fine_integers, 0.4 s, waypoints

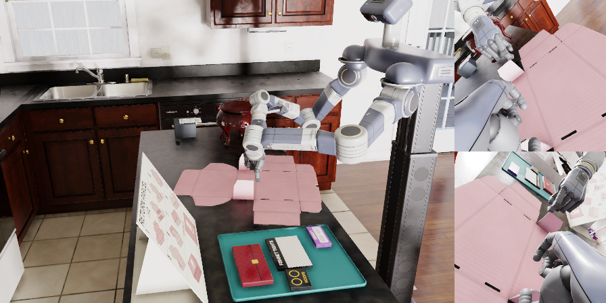R 485 -100 88, 2 9 -100, 19 98 9, 28, tips 16 17 106, 16 76 107, 6 44 74, -10 40 66, -22 39 60. L 532 129 88, -1 -8 -100, 19 98 -8, 28, tips 15 -17 107, 16 -77 107, 6 -43 74, -10 -41 65, -21 -39 59. Base. Camera 758 1514 750, -8 -93 -37, -100 9 -2
48523,-10006,8751,3075,31106,1419,2784,1588,1720,10648,1612,7649,10738,592,4358,7435,-954,4009,6558,-2150,3915,5971,53156,12877,8817,2968,31246,-1286,2798,1515,-1704,10669,1606,-7664,10747,622,-4340,7439,-995,-4078,6519,-2148,-3919,5947,0,0,0

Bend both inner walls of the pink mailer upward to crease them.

42735,-17333,7829,3032,31176,1393,2813,1529,1736,10674,1609,7655,10733,593,4360,7446,-960,4010,6528,-2132,3922,5983,50453,21934,7990,2990,31300,-1306,2823,1599,-1647,10686,1584,-7632,10744,623,-4342,7451,-998,-4029,6551,-2089,-3916,5935,6,-6,1
